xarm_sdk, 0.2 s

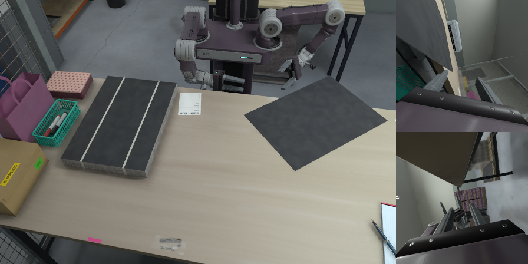R 270 86 748, 8 100 -3, 5 -3 -100, 44. L 274 279 814, 90 -43 7, -23 -35 91, 79. Camera 1551 171 1891, -63 -16 -76, -20 98 -4
right.set_servo_cartesian([270.0, 85.8, 748.2, -91.7, -2.7, -4.3])
right.set_gripper_position(338)
left.set_servo_cartesian([273.5, 279.3, 814.0, 85.8, -24.4, 66.1])
left.set_gripper_position(614)

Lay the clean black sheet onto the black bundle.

right.set_servo_cartesian([274.1, 91.8, 754.0, -91.5, -2.5, -4.3])
left.set_servo_cartesian([270.1, 288.9, 802.0, 81.8, -16.8, 76.9])
